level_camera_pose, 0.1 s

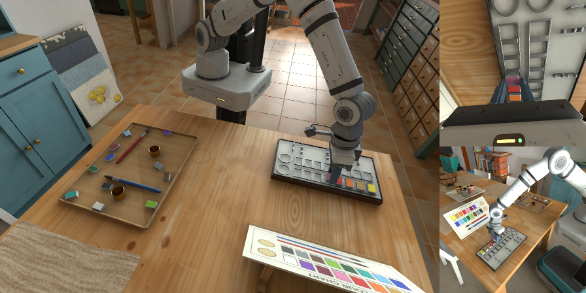R 344 524 419, 9 99 -10, 30 7 95, 29. Camera 574, 1 70 72, 100 -1 0
R586631355509599490530507595029

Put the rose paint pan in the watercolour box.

R586632355509599490530507595027
